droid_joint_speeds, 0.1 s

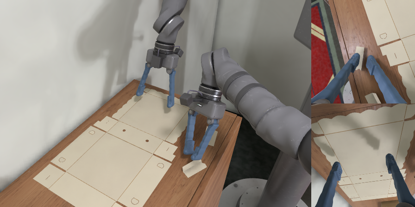R joints 110 31 -140 102 -95 34 -172, 569 -151 855, 23 25 -94, -74 68 0, 110. L joints 67 20 -88 104 100 -140 -28, 512 104 845, 31 37 -87, 35 -90 -26, 18. Camera 712 566 1426, -15 -76 -63, -98 20 0

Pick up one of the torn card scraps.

[0.00, 0.00, 0.00, 0.00, 0.00, 0.00, 0.00, 0.11, -0.04, 0.00, 0.04, -0.10, 0.00, 0.04, -0.14, 0.86]
